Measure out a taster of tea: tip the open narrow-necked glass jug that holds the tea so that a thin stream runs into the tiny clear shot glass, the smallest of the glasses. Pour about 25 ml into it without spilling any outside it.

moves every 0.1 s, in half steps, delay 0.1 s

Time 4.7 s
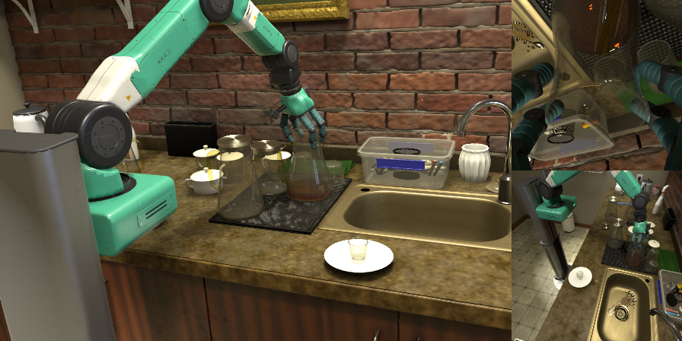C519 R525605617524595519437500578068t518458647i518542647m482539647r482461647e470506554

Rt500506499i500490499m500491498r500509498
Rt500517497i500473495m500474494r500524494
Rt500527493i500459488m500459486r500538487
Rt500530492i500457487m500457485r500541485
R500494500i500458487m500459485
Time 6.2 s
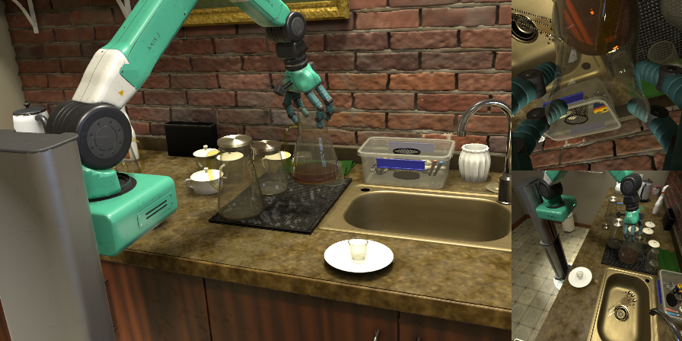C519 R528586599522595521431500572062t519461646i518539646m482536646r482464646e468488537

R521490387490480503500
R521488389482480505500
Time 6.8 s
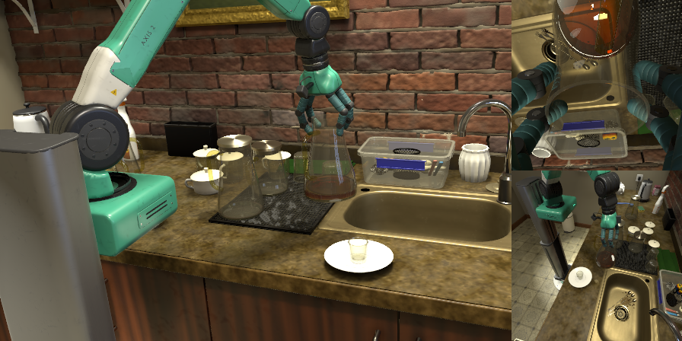C519 R535583562515598511416506554062t519461646i518539646m482536646r482464646e471482521

R516494419465484503500
R516496424464486501500
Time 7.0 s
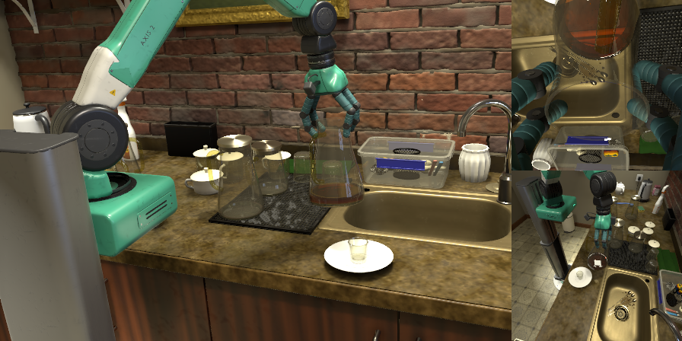C519 R537582553513599502413510547062t519461646i518539646m482536646r482464646e473482519

R515498431466486500500
R515500435466488500500
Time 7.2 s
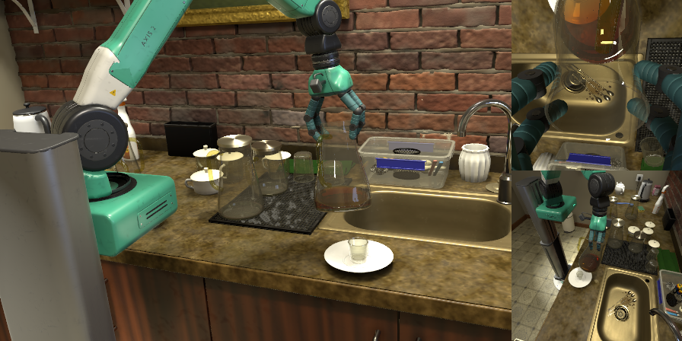C519 R539582545512599491410515541062t519461646i518539646m482536646r482464646e474482519

R513504439465488498500
R512508442462488497500
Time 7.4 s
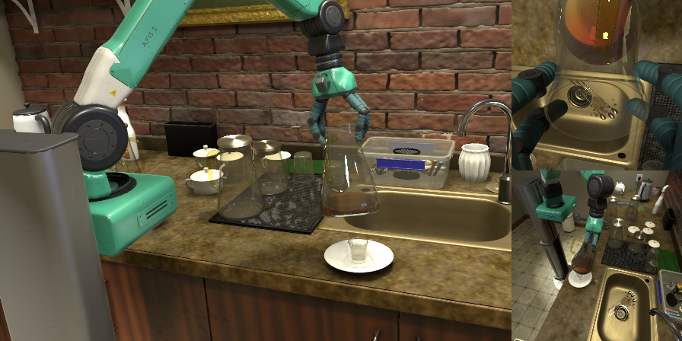C519 R540583537513597481408519535061t519462646i518539647m482535646r482464646e475483519

R511512444462488497500
R509516450463490495500
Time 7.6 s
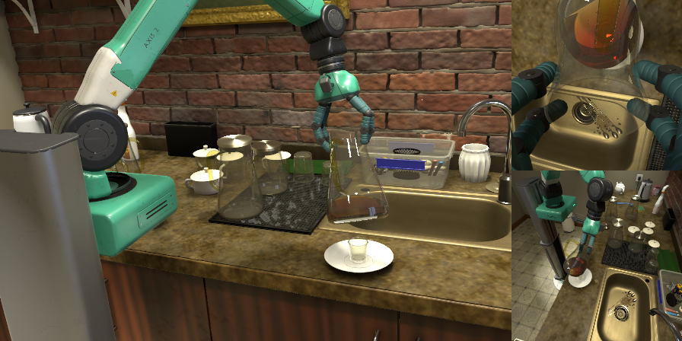C519 R542584531515594470407523528061t519462646i518539647m482535646r482464646e476484519

R509522452463492495500
R508528455462492493500
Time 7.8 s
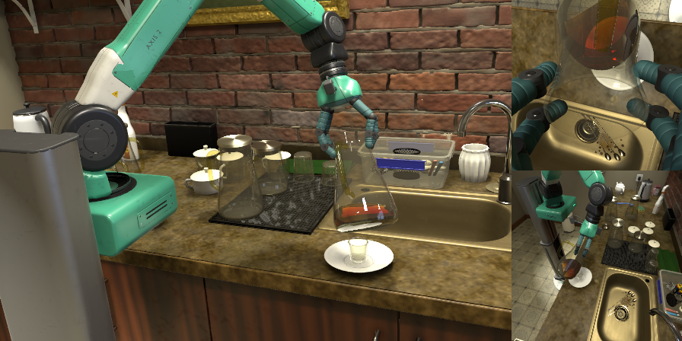C519 R543585525517590460406527522061t519462646i518539647m482535646r482464646e478486521

R508532460462490493500
R506536465462492493500
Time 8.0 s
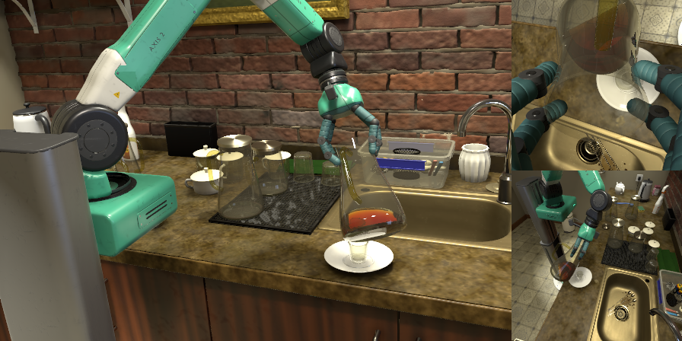C519 R544588520520584450406531516060t520462646i518539647m482535646r482464646e480489523

R504540469462494493500
R504544473464494492500i501459486m501460486r501541485
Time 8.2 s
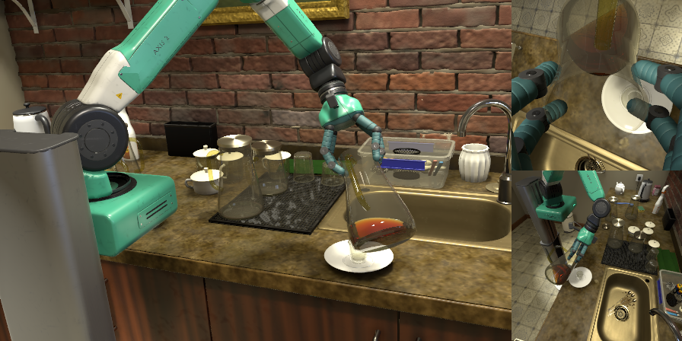C519 R545592516523577441407535509060t520462646i518538647m482535646r482464646e482492525

R502548478463494490500i501460486m501460486r501541485
R501552486463496490500i501460486m501460486r501541485
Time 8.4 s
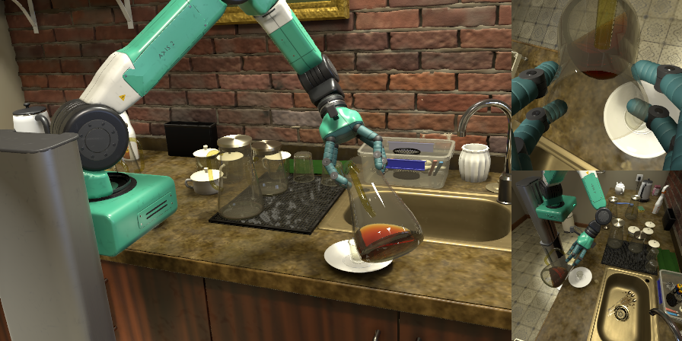C519 R545597512526569432407538502059t520463646i518538647m482535646r482464646e485497528

R500554496463498490500i501460486m501460486r501541485
R498552501466498491500i501460486m501460487r501541486
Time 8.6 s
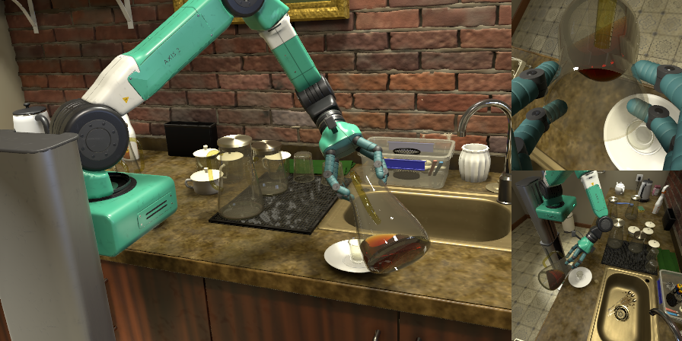C519 R546602510530560425409541496059t520463647i518538647m482535646r482464646e488504533

R497548506470500491500t498526492i501460486m501460487r501540486
R496538505476500493500i502460486m501460487r501541486
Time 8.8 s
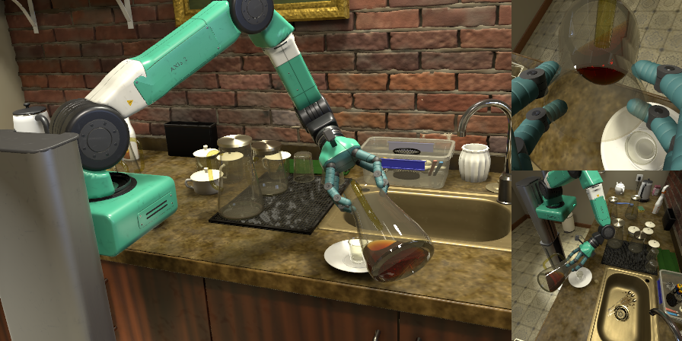C519 R546608510532550419410542491059t520463647i518538647m482535646r482464646e491513537

R496528505481500494500i502460486m502460487r502541486
R496516502486500496500i502460486m502460487r502540486
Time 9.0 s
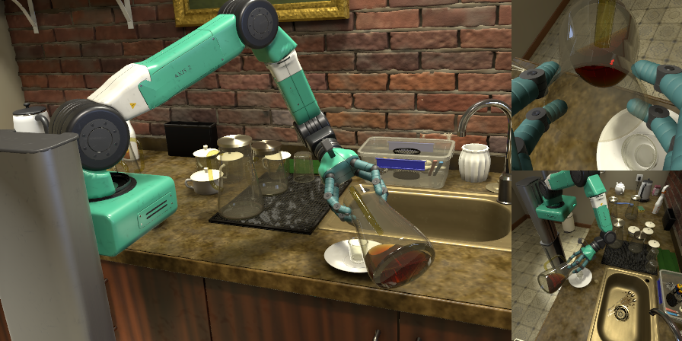C519 R546612511532543416411544488059t519463646i518538647m482535646r482464646e493520541

Ri502460486m502460487r502540486
R500500500493500499500i502460486m502460487r502541486
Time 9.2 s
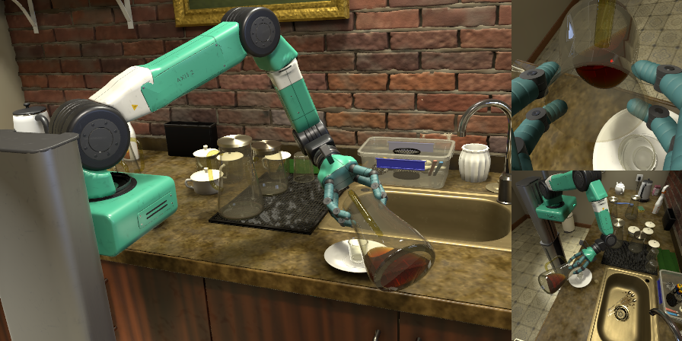C519 R546614511533540414411544486059t519463646i518538647m482535646r482464646e494524542

R500498500493500499500i502460486m502460487r502541486
Ri502460486m502460487r502541486
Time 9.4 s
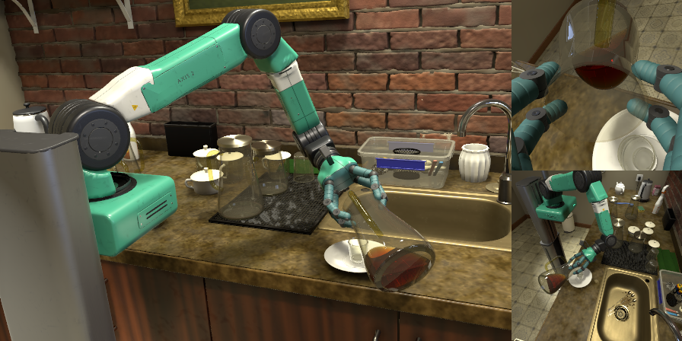C519 R546614511533539414411544486059t519463646i518538647m482535646r482464646e494524542

R498496501i502460486m502460487r502540486
Ri502460486m502460487r502541486
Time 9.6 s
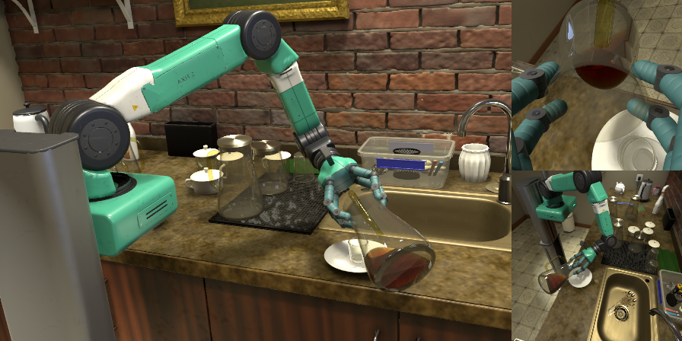C519 R546614511533538414411544486059t519463646i518538647m482535646r482464646e494525543

Ri502460486m502460487r502541486
R500496500495500498500i502460486m502460487r502541486
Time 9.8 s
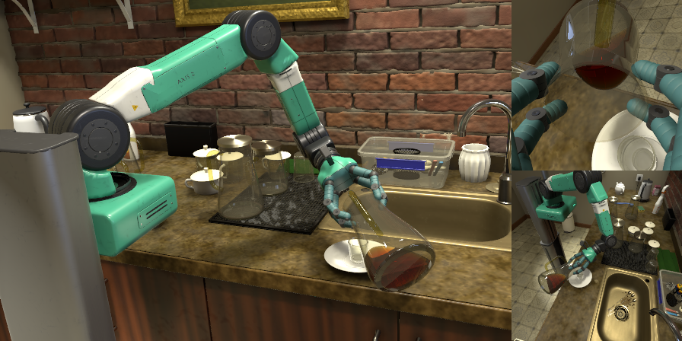C519 R546614511533538414411544486059t519463646i518538647m482535646r482464646e494525543

Ri502460486m502460487r502540486
Ri502460486m502460487r502540486
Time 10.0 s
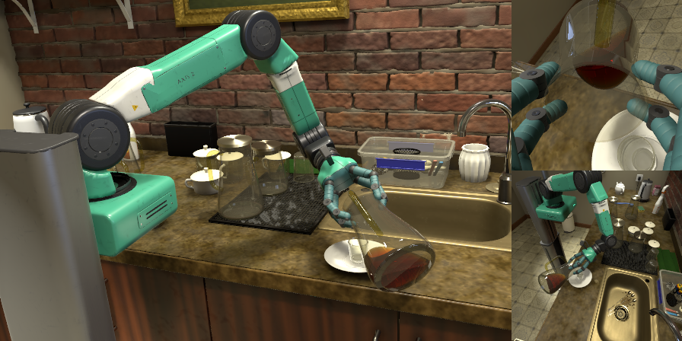C519 R546614511533538414411544486059t519463646i518538647m482535646r482464646e494525543

R497496499i502460486m502460487r502541486
Ri502460485m502460487r502541485
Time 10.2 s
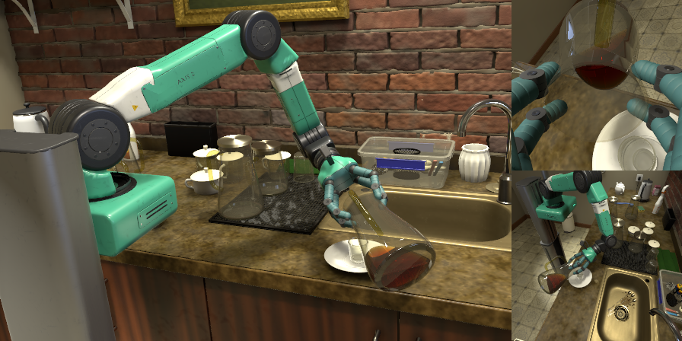C519 R546614511533538414411544486059t519463646i518538647m482535646r482464646e494525543

Ri502460485m502460487r502541485
R498498501495500498500i502460485m502460487r502540485
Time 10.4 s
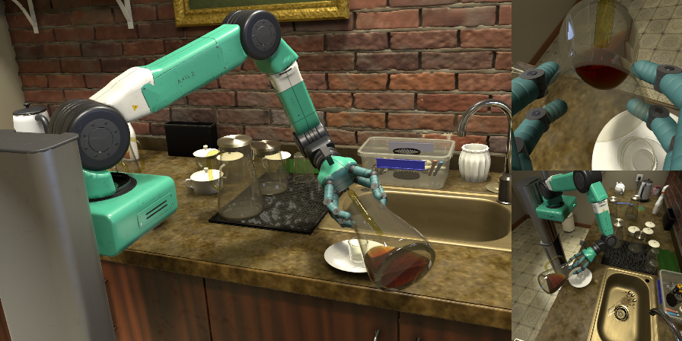C519 R545614511533538414411544486059t519463646i518538647m482535646r482464646e494525543

R499504503489500497500i502460485m502460487r502540485
R500510504486500494500i502460485m502460487r502540485
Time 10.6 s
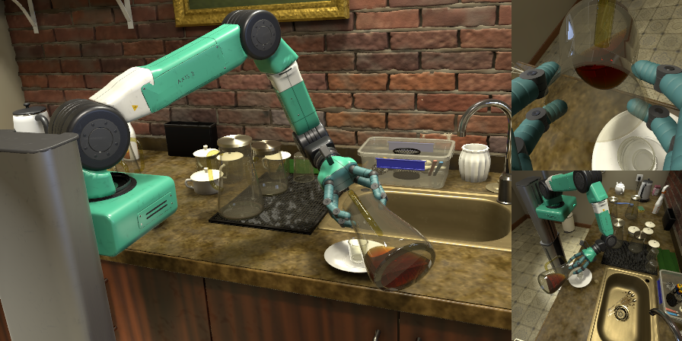C519 R545614511533538414411544486059t519463646i518538647m482535646r482464646e494525543

R500514504483500493500i502460485m502460487r502540485
R498514505483500493500i502460485m502460487r502540485
